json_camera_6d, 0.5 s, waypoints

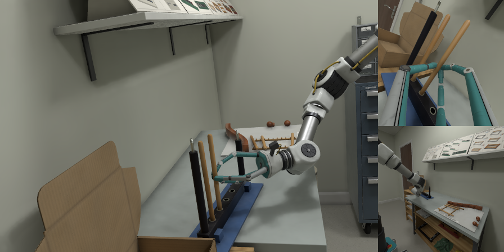R 78 144 1021, -96 18 -22, -26 -24 93, 7, tips 0 -19 200, 4 3 199, -6 3 199. Base. Camera 560, -14 -96 -25
{"arm": {"position": [0.078, 0.144, 1.021], "rotation": [-0.118, -0.953, -0.280, -0.265, -0.241, 0.934], "gripper": 0.007, "thumb": [0.000, -0.019, 0.200], "index": [0.004, 0.003, 0.199], "middle": [-0.006, 0.003, 0.199]}, "base": [0.000, 0.000, 0.000]}

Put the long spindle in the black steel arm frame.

{"arm": {"position": [0.080, 0.157, 1.025], "rotation": [-0.119, -0.953, -0.280, -0.264, -0.242, 0.934], "gripper": 0.000, "thumb": [0.000, -0.006, 0.196], "index": [-0.005, -0.009, 0.194], "middle": [0.003, -0.005, 0.195]}, "base": [0.000, 0.000, 0.000]}
